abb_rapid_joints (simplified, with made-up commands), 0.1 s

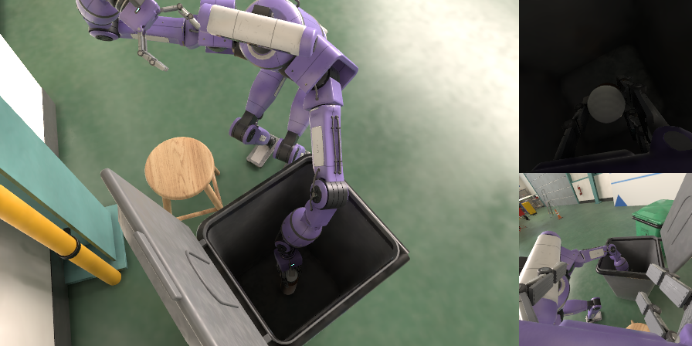R joints 99 90 8 115 -35 80 19, 410 -112 1153, 3 88 -47, 87 -25 -42, 128. L joints 97 54 -122 71 -132 33 135, 592 361 258, 21 26 -94, 77 -63 0, 52. Torso joints 166. Camera 982 451 1966, -39 -23 -89, -49 87 -1
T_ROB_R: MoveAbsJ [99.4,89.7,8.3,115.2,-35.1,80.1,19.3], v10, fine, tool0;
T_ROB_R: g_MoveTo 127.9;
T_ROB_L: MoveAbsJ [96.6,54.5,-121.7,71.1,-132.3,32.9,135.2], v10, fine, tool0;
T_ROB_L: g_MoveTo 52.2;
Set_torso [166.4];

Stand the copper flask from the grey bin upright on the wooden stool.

T_ROB_R: MoveAbsJ [99.3,89.7,8.4,115.3,-35.0,80.2,19.3], v10, fine, tool0;
T_ROB_L: MoveAbsJ [97.3,55.5,-121.5,72.8,-132.7,33.7,135.3], v80, fine, tool0;
T_ROB_L: g_MoveTo 43.2;
